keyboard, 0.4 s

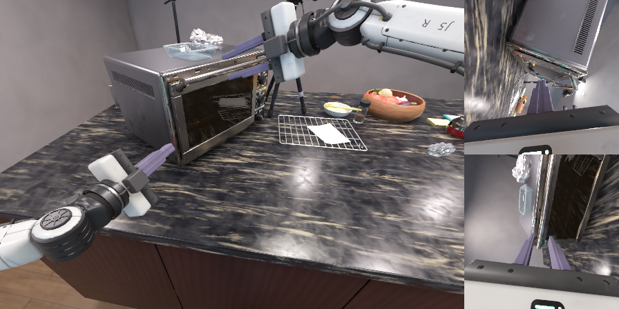R -2 113 519, -73 39 56, 29 92 -26, 36. L -163 287 412, 33 7 94, -43 -88 21, 0. Camera 473, 0 59 81, 100 0 0

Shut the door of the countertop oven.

L> z36
